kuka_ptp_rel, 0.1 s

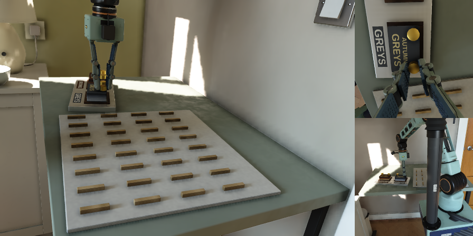R joints -25 22 3 100 -1 58 -58, 450 228 77, -1 1 -100, 100 -5 -1, 20. Torso joints 261. Base. Camera 195 -588 319, 50 78 -37, 86 -50 11

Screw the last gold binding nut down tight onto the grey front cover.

PTP_REL {A1 -1.98, A2 0.45, A3 -2.45, A4 -0.64, A5 0.90, A6 0.80, A7 11.95}
GRIP(14.3)
